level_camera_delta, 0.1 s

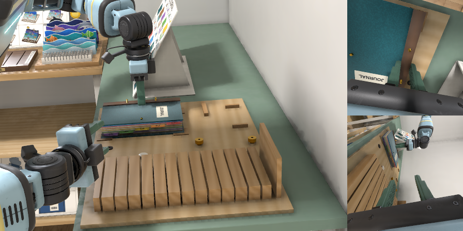R -176 483 1064, 31 8 95, -9 -99 11, 45. L -121 573 1511, 0 100 0, -6 0 100, 21. Base. Camera 628, -2 38 92, 100 5 0

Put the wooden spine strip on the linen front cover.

R500500500 L500501500500500500479 B500500500
